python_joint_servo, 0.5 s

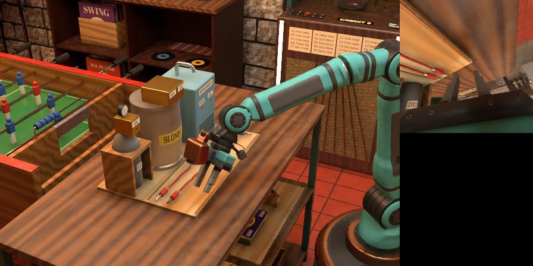R joints -52 3 103 23 42 -34, 469 622 86, 13 59 -79, -96 27 5, 33. Camera -278 1702 1029, 49 -71 -50, -83 -56 -2
arm.servo_j([-0.912, 0.053, 1.793, 0.400, 0.729, -0.591])
arm.gripper.move(0.033)

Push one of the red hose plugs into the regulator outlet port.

arm.servo_j([-0.712, 0.152, 1.746, 0.869, 0.875, -1.362])
